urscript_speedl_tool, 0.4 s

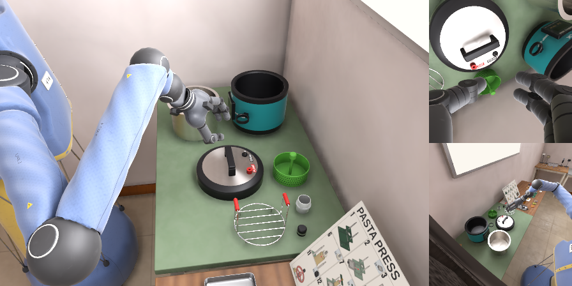R 0 670 852, 50 78 37, 14 -49 86, 44, tips 0 -34 177, 15 33 178, -15 33 178. Base. Camera 916, -2 66 75, 100 3 0

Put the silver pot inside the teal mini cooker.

speedl(in_tool([0.117, 0.154, 0.048, -0.13, 0.30, -0.34]), a=5)
rq_move(180)
set_thumb([0.000, 0.000, 0.000])
set_index([0.000, 0.000, 0.000])
set_middle([0.000, 0.000, 0.000])
set_base([0.000, 0.000, 0.000])
